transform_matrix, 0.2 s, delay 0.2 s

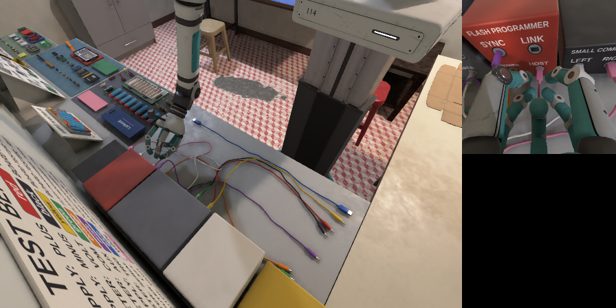R 611 -268 62, 81 21 -55, -37 -55 -75, 25, tips 0 -29 147, 27 -9 146, 7 10 147, 12 -17 93, -12 -4 147. Base. Camera 733 250 669, -40 -45 -80, -72 70 -3
matrix: 0.462 -0.369 0.806 0.611 -0.809 -0.547 0.214 -0.268 0.362 -0.752 -0.551 0.062; gripper: 0.025; thumb: 0.000 -0.029 0.147; index: 0.027 -0.009 0.146; middle: 0.007 0.010 0.147; ring: 0.012 -0.017 0.093; little: -0.012 -0.004 0.147
base: 0.000 0.000 0.000

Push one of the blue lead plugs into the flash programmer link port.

matrix: 0.356 -0.443 0.823 0.569 -0.859 -0.502 0.101 -0.281 0.368 -0.742 -0.560 0.089; middle: 0.007 0.010 0.146; little: -0.011 -0.004 0.147
